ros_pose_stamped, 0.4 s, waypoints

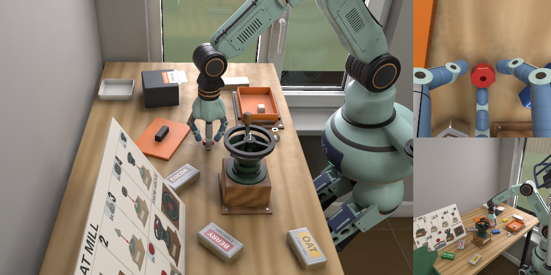R 475 56 20, -1 0 -100, -76 65 1, 42, tips 0 -29 146, 25 15 147, -25 15 147. Base. Camera 725 1061 792, -19 -78 -59, -98 22 3
pose: {position: {x: 0.4749, y: 0.0560, z: 0.0198}, orientation: {x: 0.416, y: -0.909, z: -0.004, w: 0.003}}
gripper: {position: 0.0420}
thumb: {thumb_x: 0.0000, thumb_y: -0.0289, thumb_z: 0.1462}
index: {index_x: 0.0254, index_y: 0.0147, index_z: 0.1468}
middle: {middle_x: -0.0248, middle_y: 0.0146, middle_z: 0.1465}
base: {forward: 0.0000, left: 0.0000, turn_left: 0.000}

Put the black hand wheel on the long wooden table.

pose: {position: {x: 0.4750, y: 0.0560, z: 0.0973}, orientation: {x: 0.416, y: -0.909, z: -0.004, w: 0.002}}
gripper: {position: 0.0386}
thumb: {thumb_x: 0.0000, thumb_y: -0.0275, thumb_z: 0.1457}
index: {index_x: 0.0219, index_y: 0.0127, index_z: 0.1458}
middle: {middle_x: -0.0218, middle_y: 0.0126, middle_z: 0.1455}
base: {forward: -0.0001, left: 0.0001, turn_left: 0.000}
